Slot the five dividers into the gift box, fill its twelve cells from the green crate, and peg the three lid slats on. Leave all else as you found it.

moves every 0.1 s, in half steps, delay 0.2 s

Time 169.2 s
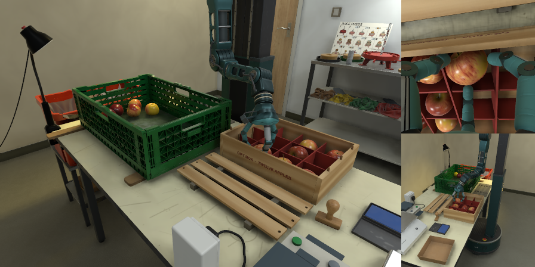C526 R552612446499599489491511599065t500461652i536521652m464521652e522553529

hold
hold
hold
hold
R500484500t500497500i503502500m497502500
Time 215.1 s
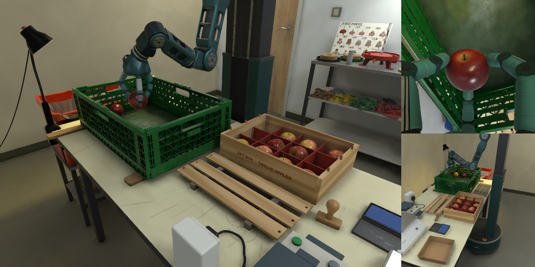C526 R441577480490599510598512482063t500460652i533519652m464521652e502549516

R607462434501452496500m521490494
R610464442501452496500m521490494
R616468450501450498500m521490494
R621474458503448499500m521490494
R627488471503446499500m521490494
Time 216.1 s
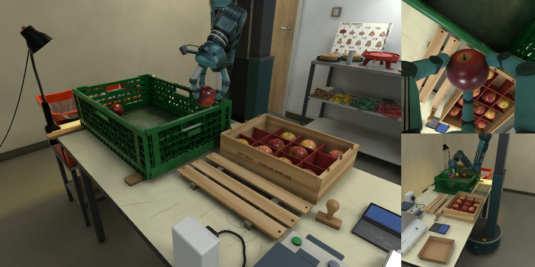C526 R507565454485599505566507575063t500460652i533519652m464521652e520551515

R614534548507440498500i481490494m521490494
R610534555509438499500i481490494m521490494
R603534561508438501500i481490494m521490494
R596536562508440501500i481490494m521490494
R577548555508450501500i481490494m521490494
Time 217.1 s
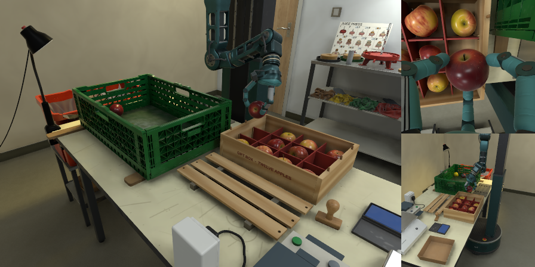C526 R554587478479598501479495598063t500460652i533519652m464521652e518553536

Ri481490494m521491494
Ri481490494m521491494
R500502500i481490494m521491494
R500514500i481490494m521491494
R500530500i481490494m521491494
R500552500i481490494m521491494
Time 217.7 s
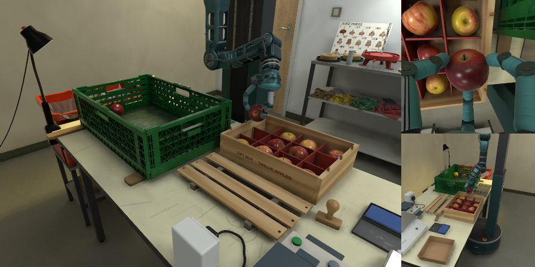C526 R554590478479598501479495598063t500460652i533519652m464521652e517553537

R500566500i481490494m521491494
R500566500i481490494m521491494
R500558500i481490494m521491494
R500544500i481490494m522491494
R499530502t500512497i485492496m516493496
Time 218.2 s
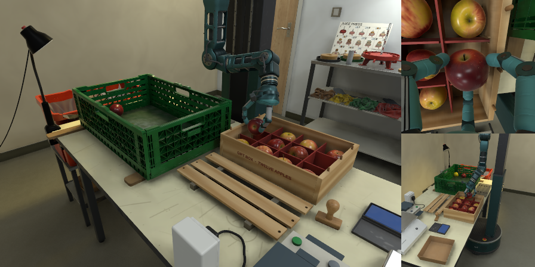C526 R554606478479598501479494598063t500460652i533519652m464521652e515553539

R501516503t500504499i495497499m506498499
Rt500499500i501500500m499500500
Rt500499500
R501498498t500498500i501501500m499501500
Rt500497500i502501500m498501500
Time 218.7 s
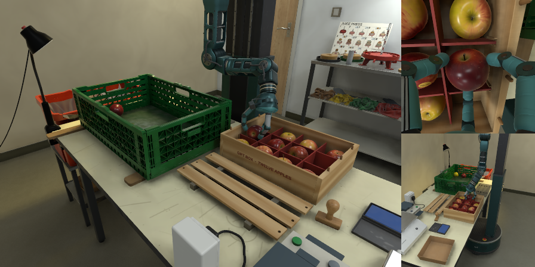C526 R554612478479598501479495598066t500459652i535520652m463521652e514553540

Ri502501500m498501500
Rt500496500i502501500m498501500
Rt500499500m497502500
hold
hold
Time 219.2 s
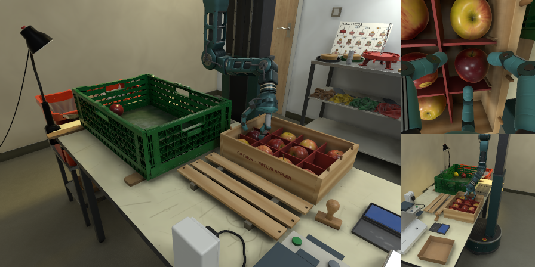C526 R554611478479598501479495598070t500456652i536521652m462522652e514553540

Rm497502500
hold
Rm496502500
hold
hold
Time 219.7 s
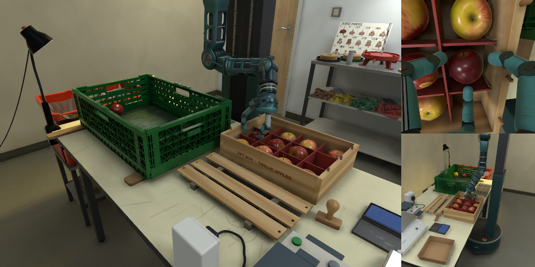C526 R554611478479598501479495598070t500456652i536521652m462522652e514553540

Rm495503500
hold
Rm495503501
hold
hold
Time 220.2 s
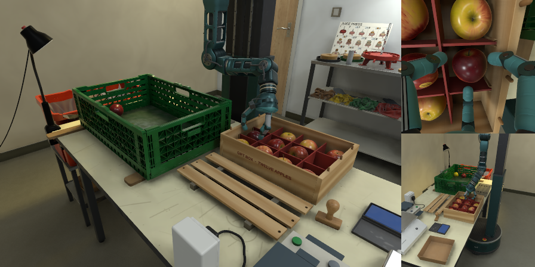C526 R554612478479598501479495598070t500456652i536521652m462522652e514553540

Rm495503501
hold
R501498503m494503500
R501484503
R500464500t500498500i503502500m493504500
R492436493501508498500i504502500m499501500
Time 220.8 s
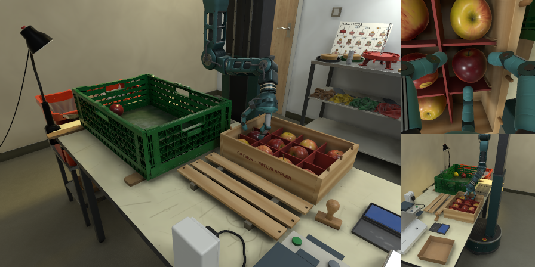C526 R554611477479598501479495598070t500456652i537521652m462522652e514553540

R485416484500520496500t500497500m502499500
R470414471498538493500m503498500
R455420461497552492500
R443428459495560490500
R438436461495562490500
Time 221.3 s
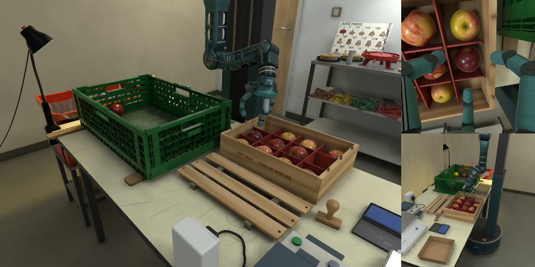C526 R552596475482598502489496599078t500454652i540523652m457525652e517553538

R431442467495560492500
R427450472494560493500
R422460479492562493500
R418468486492562493500
R415476493491562495500
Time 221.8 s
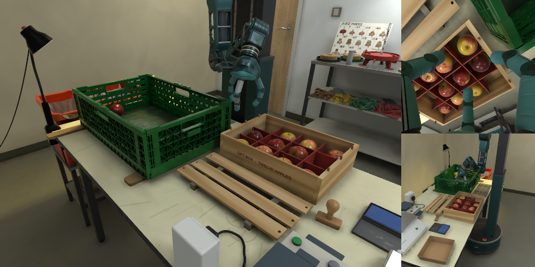C526 R533576465496600504549499587078t500453652i540523652m459524652e521553530

R412486501491562496500
R408494510491562496500
R407500518492562499500
R408506523491562501500
R406510526491562501500
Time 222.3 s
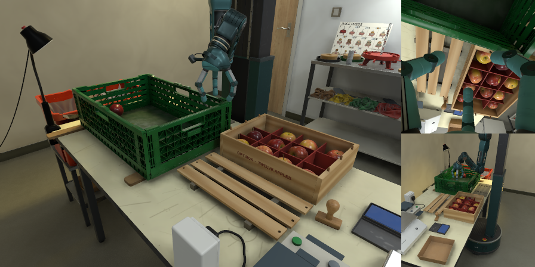C526 R513571463503600496586500550078t500453652i540523652m459524652e519553527

R408514533491560501500
R408518540490560503500
R408524544491562507500
R410530549491562507500
R412532556490560509500
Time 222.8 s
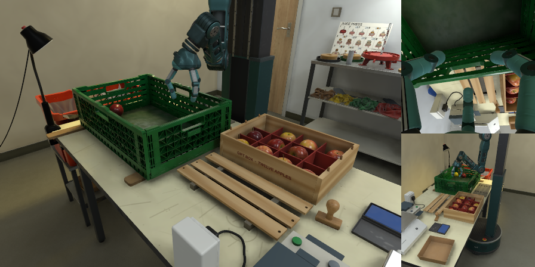C526 R487573471499599486600500494078t500453652i540523652m459524652e517553531

R412534561492560510500
R415534566491560512500
R418534569491560514500
R422532575491558514500
R425528578492556516500
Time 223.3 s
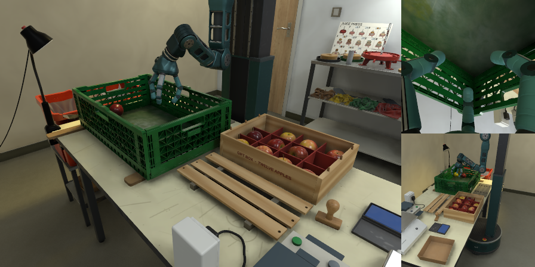C526 R463581486484597481580502440078t500453652i540523652m459524652e519553536

R428524582491556518500
R429522584489556517500
R432518588489556517500
R436514589491556518500
R438514590490556520500
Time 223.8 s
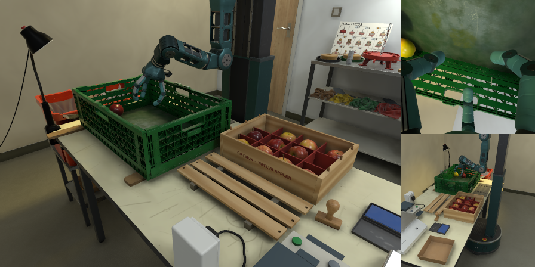C526 R439588509460591487533501405078t500453652i540523652m459524652e520553537

R438514590488554519500
R440514590488552519500
R440518589488550519500
R439534571492540516500
R438548549496526511500
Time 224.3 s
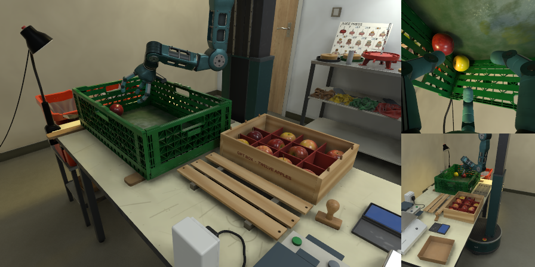C526 R422591535442582502482490402078t500453652i540523652m459524652e514553534

R453546527498512506500
R470534510
R487518501
R496506500
hold
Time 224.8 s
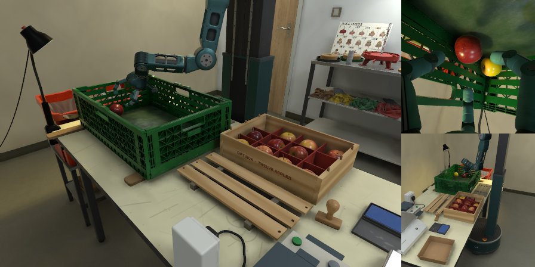C526 R409600547437577511463483408078t500453652i540523652m459524652e504552533

hold
R489516500t500501500i499500500m502499500
R478532500t500504500i495497499m505497499
R467548502t500501500i499500500m501499500
R458554503t500500501
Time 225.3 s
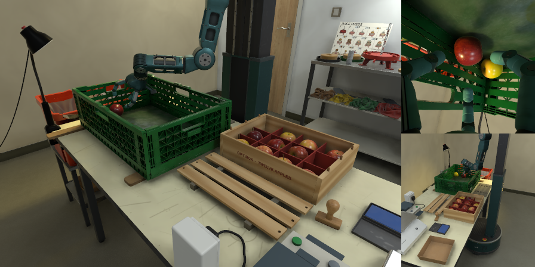C526 R407602547437576511464483408078t500453652i540523652m459524652e502551533

R462548505i502501501
R473534504
R486518503
hold
hold
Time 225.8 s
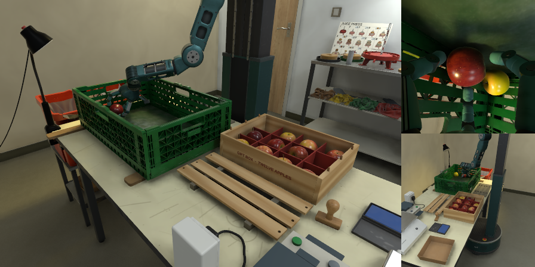C526 R398615548437577511464483408075t500454653i539523652m460523652e490548532

Rt500503500i498499500m502499500
Rt500505500i496497500m504498500
Rt500505500
Rt500506500i496497500m504498500
Rt500500499i496497500m500500501
